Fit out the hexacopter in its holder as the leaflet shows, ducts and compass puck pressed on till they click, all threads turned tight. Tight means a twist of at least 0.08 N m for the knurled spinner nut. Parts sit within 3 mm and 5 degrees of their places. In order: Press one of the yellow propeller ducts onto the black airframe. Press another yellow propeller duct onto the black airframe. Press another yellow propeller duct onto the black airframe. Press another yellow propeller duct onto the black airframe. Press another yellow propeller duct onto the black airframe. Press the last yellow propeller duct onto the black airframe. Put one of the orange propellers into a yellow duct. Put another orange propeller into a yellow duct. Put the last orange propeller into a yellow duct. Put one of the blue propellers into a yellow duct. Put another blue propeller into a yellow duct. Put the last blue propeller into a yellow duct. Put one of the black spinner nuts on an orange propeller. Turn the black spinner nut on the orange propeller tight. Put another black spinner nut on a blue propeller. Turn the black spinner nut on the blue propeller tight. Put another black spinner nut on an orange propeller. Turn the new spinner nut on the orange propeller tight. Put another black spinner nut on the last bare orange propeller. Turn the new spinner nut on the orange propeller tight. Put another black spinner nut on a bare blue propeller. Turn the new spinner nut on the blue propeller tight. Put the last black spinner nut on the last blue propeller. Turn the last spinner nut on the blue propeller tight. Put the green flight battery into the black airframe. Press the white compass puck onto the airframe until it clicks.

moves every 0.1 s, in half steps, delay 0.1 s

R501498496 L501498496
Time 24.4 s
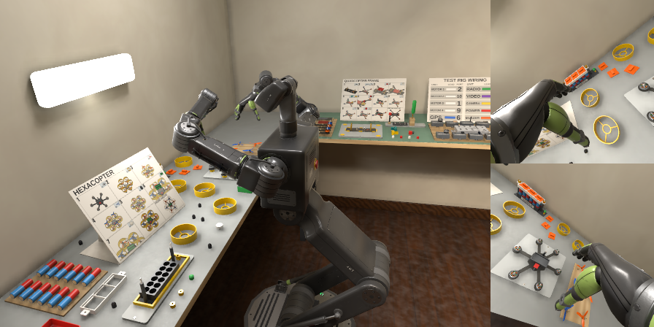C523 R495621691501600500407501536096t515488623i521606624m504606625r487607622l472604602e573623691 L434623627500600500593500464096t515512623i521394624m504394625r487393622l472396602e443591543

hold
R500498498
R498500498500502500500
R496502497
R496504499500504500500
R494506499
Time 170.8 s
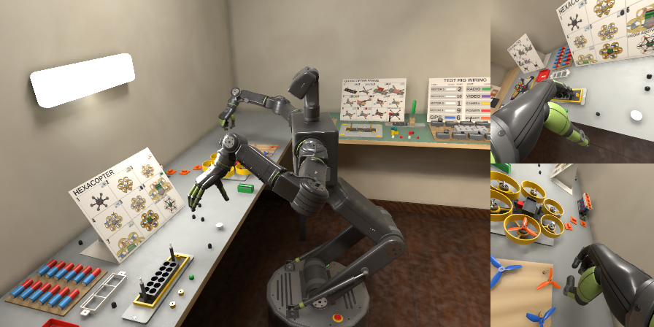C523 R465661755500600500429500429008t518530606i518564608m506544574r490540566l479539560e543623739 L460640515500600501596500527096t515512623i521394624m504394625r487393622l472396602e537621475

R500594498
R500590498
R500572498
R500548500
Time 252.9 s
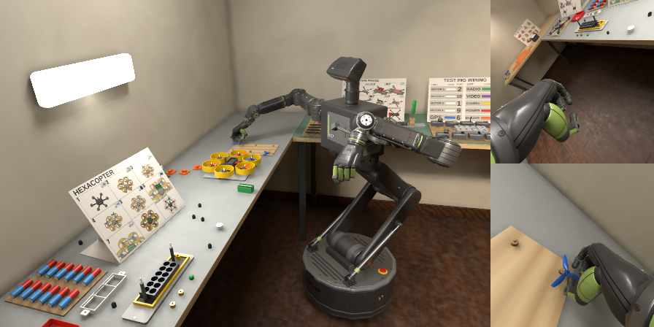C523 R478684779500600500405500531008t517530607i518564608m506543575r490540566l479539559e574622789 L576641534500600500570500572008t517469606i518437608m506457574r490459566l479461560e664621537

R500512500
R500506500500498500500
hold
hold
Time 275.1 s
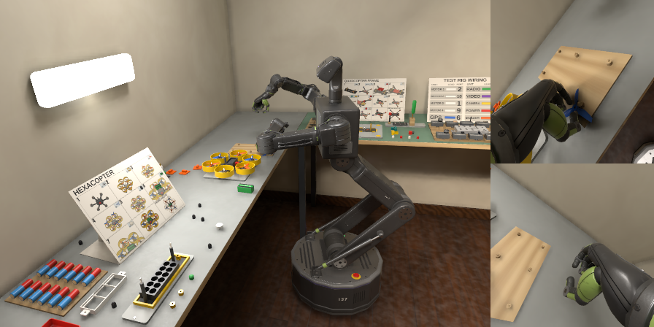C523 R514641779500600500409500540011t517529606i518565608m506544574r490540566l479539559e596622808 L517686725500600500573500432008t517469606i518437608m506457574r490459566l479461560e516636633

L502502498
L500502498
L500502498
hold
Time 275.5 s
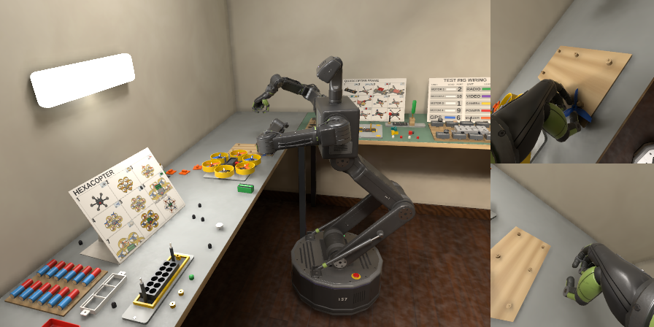C523 R514641779500600500409500540011t517529606i518565608m506544574r490540566l479539559e596622808 L517687725500600500573500432007t517469606i518437608m506457574r490459566l479461560e516636633

L502498498
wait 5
Li499499501
hold
hold
L501500496
hold
hold
L502500498t500495500i500505500
Li501505500
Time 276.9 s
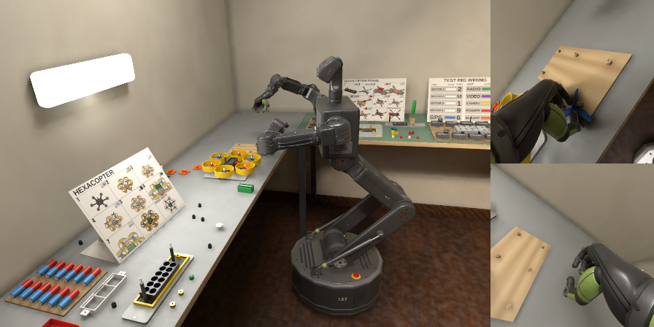C523 R514641779500600500409500541011t517529606i518565608m506544574r490540566l479539559e596622808 L517687725500600500573500432007t517469606i518437608m506457574r490459566l479461560e516636632

Li501505500
Li501505500
Li500505500
Lt500499500i500505500
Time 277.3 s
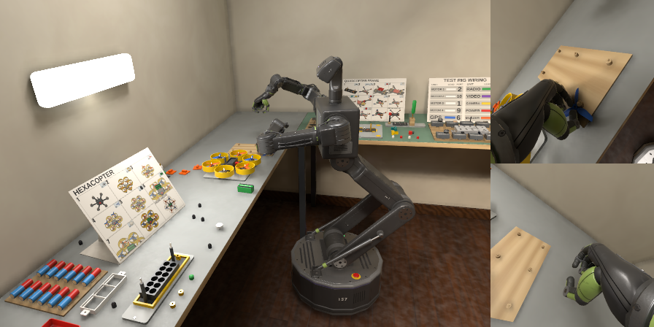C523 R514641779500600500409500540011t517529606i518565608m506544574r490540566l479539559e596622808 L517687725500600500573500432000t517464606i519443608m506457574r490459566l479461560e516636633

Lt500498500i500504500
Lt500500499i500501499
Lt501498498i501502498m500500498r500500497l500500498
Lm500500497l500500497
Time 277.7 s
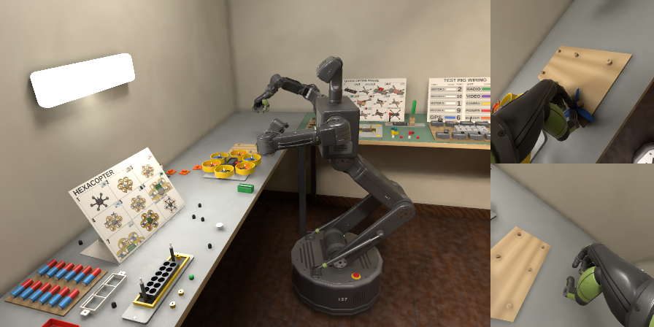C523 R514641779500600500409500540011t517529606i518565608m506544574r490540566l479539559e596622808 L517687725500600500573500432000t517464606i519445607m506457574r490459566l479461560e516636633

Lt500496498i500503499m500500497r500500497
Lt500497499m500500497r500500497l501500497
Lt500498499i500501500m500500497r500500497
Li500501500m500500497l500499498
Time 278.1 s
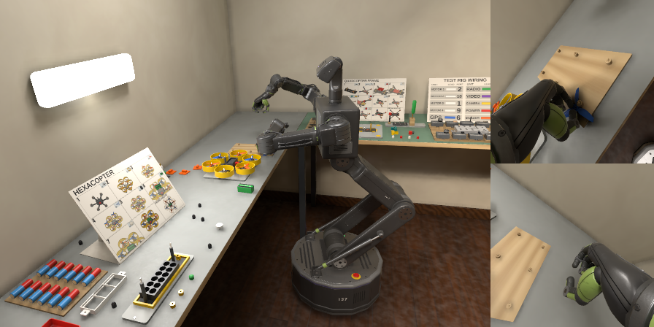C523 R514641779500600500409500540011t517529606i518565608m506544574r490540566l479539559e596622808 L517687725500600500573500432000t518464606i519446607m507457570r490460561l479461556e516636633

Lr500499498
hold
L500494498
L500488498502500500500
L500482498
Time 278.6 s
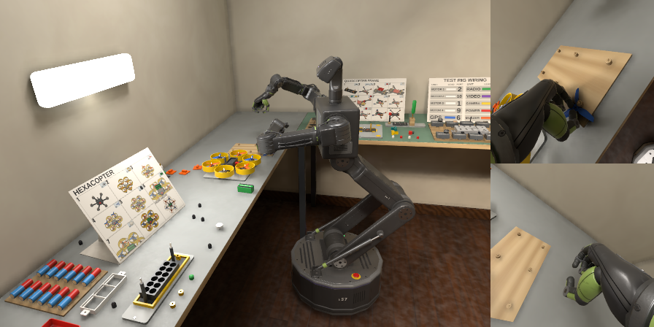C523 R514641779500600500409500540011t517529606i518565608m506544574r490540566l479539559e596622808 L517687725500600500573500432000t518464606i519446607m507457568r490459560l479460555e516636633

L502478498
L502484498
hold
hold
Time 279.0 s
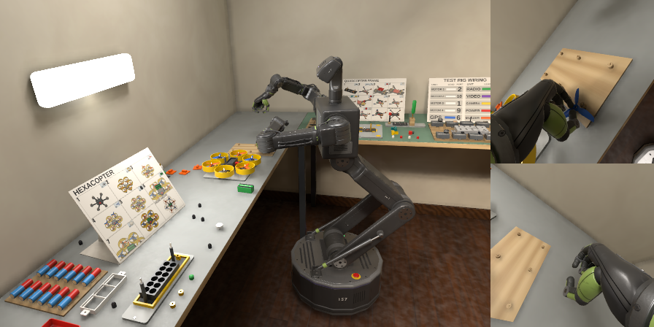C523 R514641779500600500409500541011t517529606i518565608m506544574r490540566l479539559e596622808 L517684725500600501573500432000t518464606i519446607m507457568r490459560l479460555e516634632

L500474498
L499448496
L492424488500496500500i500502499
L484412477500494498500
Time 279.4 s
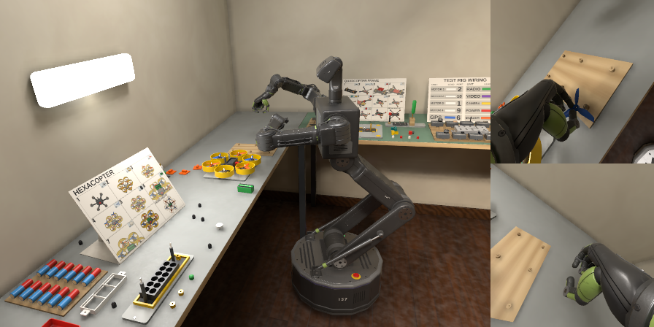C523 R514641779500600500409500541011t517529606i518565608m506544574r490540566l479539559e596622808 L516678725500600501573500432000t518464606i519446607m507457568r490459560l479460555e515631632

L469416460500494498500
L456430443500492498500m500499499
L444456430500492498500l500499499e497488438
L437476425500494498500t500497499i500503499e499506429
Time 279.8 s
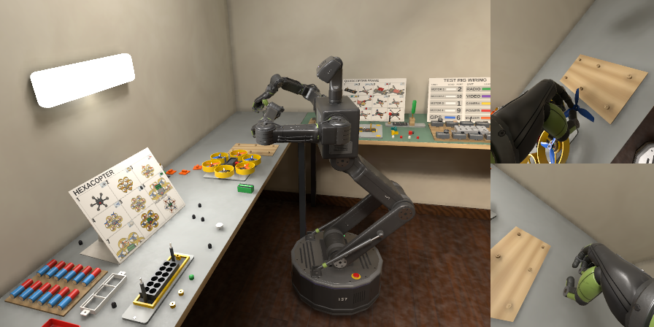C523 R514641779500600500409500540011t517529606i518565608m506544574r490540566l479539559e596622808 L510661717501600501577500436000t518464606i519446607m507456567r490459560l479460555e514621624

L434490420500494498500e503506427
L434496420500492498500
L432500418500492498500r499500499
L434496420502492498500m500500499
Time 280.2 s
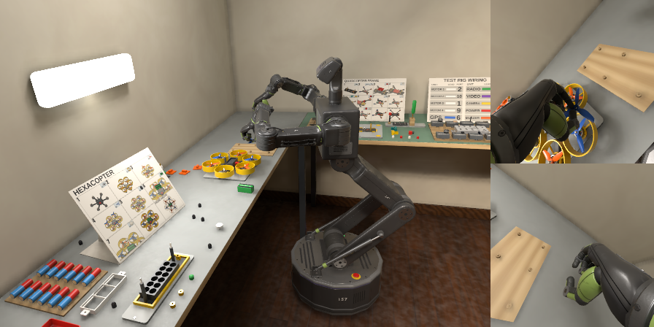C523 R514641779500600500409500540011t517529606i518565608m506544574r490540566l479539559e596623808 L495659700503600501580498440000t517464606i519446608m507456567r490459560l478459554e515622608

L434498418500492498500
L434498418500494498500
L434500420500494500500r500499499l500500499
L434500420500492500500t501496498m500500499
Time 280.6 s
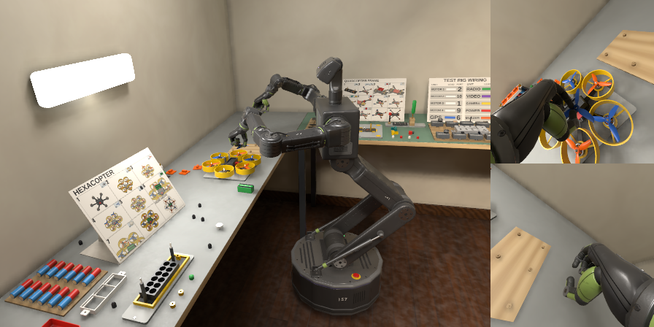C523 R514641779500600500409500540011t517529606i518565608m506544574r490540566l479539559e596623808 L478658680504600503583498445000t517464606i519446608m507456566r490459559l478459554e519624591

L434504420500492498500i501503498
L435512421500492498500
L445530433500494500500r500500499
L457546447500494500500i500503499
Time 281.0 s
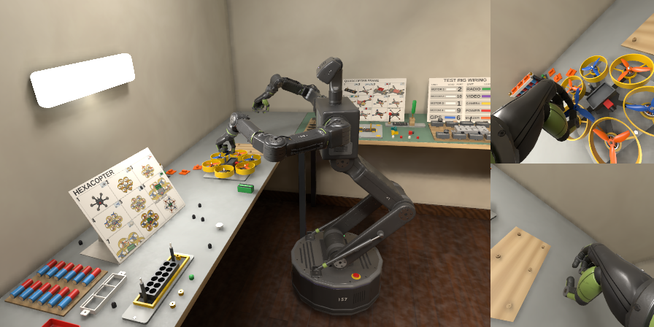C523 R514641779500600500409500540011t517529606i518565608m506544574r490540566l479539559e596623808 L465660665506600503586497450000t518464606i519446607m507456565r490458558l478459553e522626586

L476550467
L492542486502498500500
L501522496
L502506498
